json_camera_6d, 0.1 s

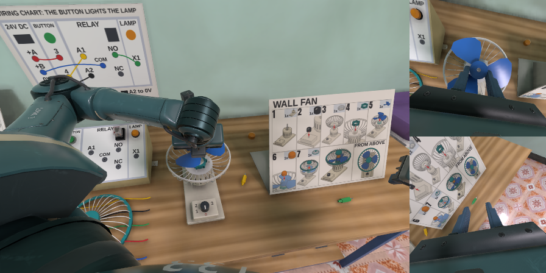R 417 98 383, 36 26 90, 82 38 -44, 36. L -22 27 519, -6 27 96, 100 -4 7, 36. Base. Head 34 41. Camera 544, 0 -75 -66
{"right": {"position": [0.417, 0.098, 0.383], "rotation": [0.454, -0.887, 0.082, 0.817, 0.378, -0.435], "gripper": 0.036}, "left": {"position": [-0.022, 0.027, 0.519], "rotation": [-0.056, -0.962, 0.266, 0.997, -0.039, 0.070], "gripper": 0.036}, "base": [0.000, 0.000, 0.000], "head": [0.601, 0.720]}

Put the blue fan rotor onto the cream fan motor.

{"right": {"position": [0.417, 0.098, 0.383], "rotation": [0.454, -0.887, 0.082, 0.817, 0.378, -0.435], "gripper": 0.036}, "left": {"position": [-0.020, 0.027, 0.526], "rotation": [-0.068, -0.964, 0.257, 0.996, -0.051, 0.070], "gripper": 0.000}, "base": [0.000, 0.000, 0.000], "head": [0.601, 0.720]}
